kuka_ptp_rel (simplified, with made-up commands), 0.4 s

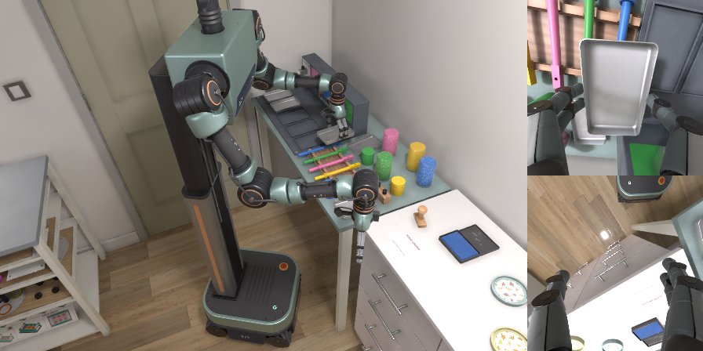R joints 17 1 86 1 -103 -90, 508 -247 989, 0 0 -100, 0 100 0, 126, tips 0 -75 146, 12 74 147, -12 74 147. L joints -6 31 96 31 -91 -49, 379 394 938, -3 -1 -100, -61 79 1, 86, tips 0 53 145, 12 -50 147, -12 -50 147. Torso joints 931. Base. Camera 480 -1044 1976, -23 71 -66, 97 22 -10

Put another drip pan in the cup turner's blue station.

R: PTP_REL {A1 0.05, A2 0.04, A3 -0.10, A4 0.05, A5 0.04, A6 0.00}
L: PTP_REL {A1 -14.74, A2 15.90, A3 1.38, A4 14.22, A5 15.11, A6 0.66}
L: GRIP(70.6)
L: SET_thumb({thumb_x 0.0, thumb_y 1.1, thumb_z 0.0})
L: SET_index({index_x 0.0, index_y -1.0, index_z 0.0})
L: SET_middle({middle_x 0.0, middle_y -1.0, middle_z 0.0})
